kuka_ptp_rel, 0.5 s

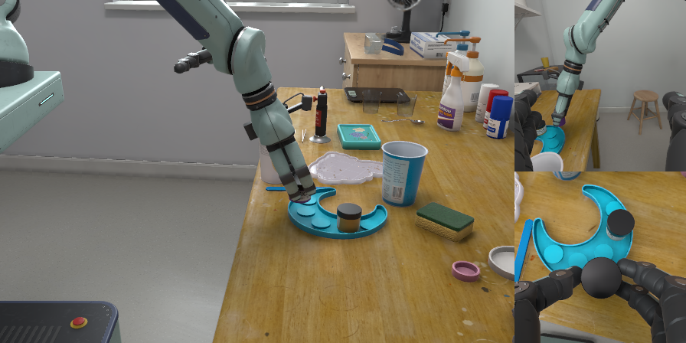R joints 0 56 7 88 124 -30 -34, 766 -148 96, 40 4 -92, 10 -100 0, 38, tips 0 -32 176, 15 30 178, -15 27 178. L joints 23 53 6 92 30 93 -82, 605 101 265, -1 -100 -7, -100 1 -1, 152, tips 0 92 177, 15 -91 178, -15 -91 178. Torso joints 539. Camera 683 -1064 527, 0 91 -41, 100 0 0

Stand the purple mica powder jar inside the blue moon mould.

R: PTP_REL {A1 -1.45, A2 5.26, A3 1.28, A4 -5.77, A5 1.82, A6 -1.12, A7 -3.25}
R: GRIP(23.1)
